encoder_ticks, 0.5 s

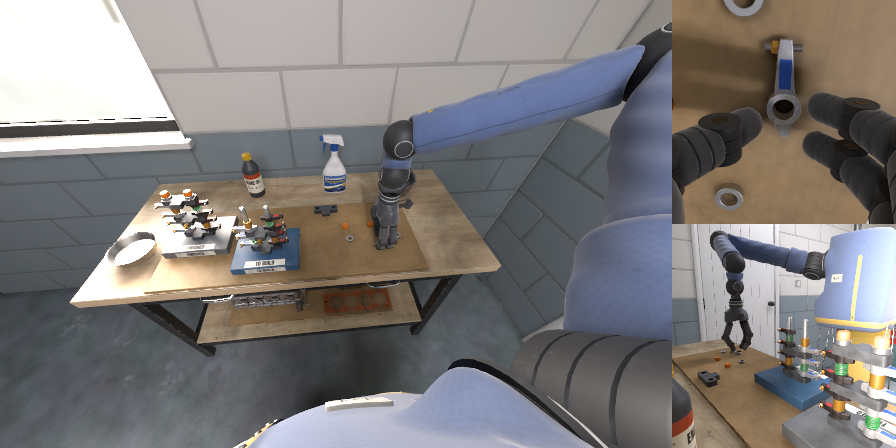R joints 115 52 -128 127 -67 2 -15, 593 -311 56, 0 1 -100, -100 8 0, 29, tips 0 -27 176, 15 25 178, -15 25 178. Torso joints 699. Base. Head -15 45. Camera 134 -28 656, 68 -18 -72, -26 -97 0
3362,2643,590,3494,1287,2069,1874,29,0,-27,176,15,25,178,-15,25,178,699,0,0,2048,1876,2564

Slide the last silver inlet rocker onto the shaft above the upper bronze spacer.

3313,2653,620,3480,1277,2045,1841,29,0,-27,176,15,25,178,-15,25,178,699,0,0,2048,1876,2564
